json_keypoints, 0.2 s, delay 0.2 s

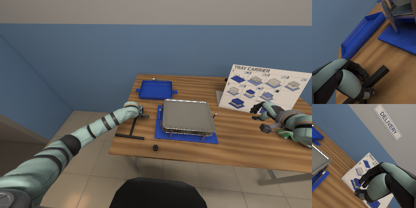R 430 -385 241, 33 -6 -94, 93 -16 34, 13, tips 13 26 104, 18 52 106, 3 52 105. L 547 154 15, 0 0 -100, -100 -1 0, 27, tips 12 -19 105, 19 -59 106, 3 -59 105. Base. Head 5 42. Camera 131 6 606, 66 7 -74, 9 -100 -1
{"right": {"points": [389.6, -378.2, 353.5, 414.3, -382.6, 234.9, 445.1, -387.9, 246.2], "thumb": [12.5, 26.3, 104.2], "index": [17.6, 52.0, 105.5], "middle": [3.4, 52.2, 105.2]}, "left": {"points": [547.6, 154.6, 135.0, 523.8, 154.0, 15.0, 571.2, 154.4, 15.0], "thumb": [12.2, -18.7, 104.6], "index": [18.8, -58.5, 105.5], "middle": [3.1, -59.0, 105.1]}, "base": [0.0, 0.0, 0.000], "head": [0.088, 0.733]}

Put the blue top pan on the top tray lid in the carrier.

{"right": {"points": [389.6, -378.1, 353.5, 414.4, -382.5, 235.0, 445.1, -387.8, 246.3], "thumb": [12.7, 26.7, 104.3], "index": [17.0, 52.7, 105.3], "middle": [3.1, 52.1, 105.4]}, "left": {"points": [547.4, 154.9, 140.5, 521.9, 154.3, 20.5, 572.6, 154.7, 20.5], "thumb": [12.4, -16.8, 104.5], "index": [18.0, -60.8, 105.5], "middle": [3.2, -60.8, 105.0]}, "base": [0.1, 0.1, 0.000]}
